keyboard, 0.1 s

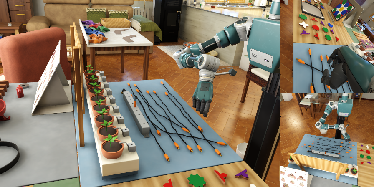R 301 499 887, 8 100 -5, -36 -2 -93, 10, tips 18 30 106, 17 65 108, 6 43 74, -10 40 66, -21 39 60. Base. Camera 1414, 2 42 91, 100 -5 0

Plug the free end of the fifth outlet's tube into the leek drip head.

> d16 f14 s10 k1 l3
